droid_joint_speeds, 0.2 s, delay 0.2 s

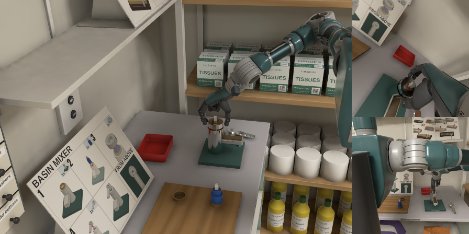R joints 65 78 -88 122 40 -53 63, 471 -280 1018, -1 0 -100, 100 -3 -1, 60, tips 15 9 124, 24 84 125, 6 85 125, -10 40 66, -21 39 60. Torso joints 843. Base. Camera 209 979 1753, 27 -83 -48, -96 -28 -5

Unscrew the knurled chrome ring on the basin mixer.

[-0.03, -0.68, 0.19, -0.28, 0.32, -1.62, 1.80, 0.37, 0.000, 0.000, 0.000, 0.000, 0.000, 0.000, 0.000, 0.000, 0.000, 0.000, 0.000, 0.000, 0.000, 0.000, 0.000, 0.001, 0.000, 0.000, 0.00]
